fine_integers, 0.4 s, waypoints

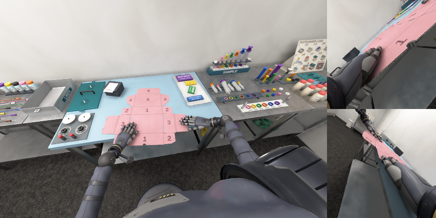R 427 -347 809, 21 34 -92, 47 79 40, 30, tips 55 104 74, 27 144 96, 4 154 101, -18 145 97, -40 124 84. L 490 73 809, 34 -20 -92, -79 48 -39, 31, tips 56 -104 74, 27 -144 96, 4 -155 101, -18 -146 97, -40 -124 83. Base. Head -19 50. Camera 122 -25 1493, 61 -21 -76, -33 -94 0
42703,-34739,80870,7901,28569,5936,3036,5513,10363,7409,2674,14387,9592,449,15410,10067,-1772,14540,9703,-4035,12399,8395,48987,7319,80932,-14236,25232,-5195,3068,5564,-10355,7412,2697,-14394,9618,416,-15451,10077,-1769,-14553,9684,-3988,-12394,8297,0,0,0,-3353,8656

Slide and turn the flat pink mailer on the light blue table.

42911,-38221,80380,6356,29373,5655,1538,5521,10358,7410,2676,13996,10096,441,14830,10716,-1841,14290,9989,-3947,12268,8503,44243,4529,80349,-15620,24462,-4719,2615,5578,-10372,7370,2740,-14075,9926,621,-14892,10685,-1693,-14283,9997,-3976,-12280,8513,-3,0,4,-3331,8661
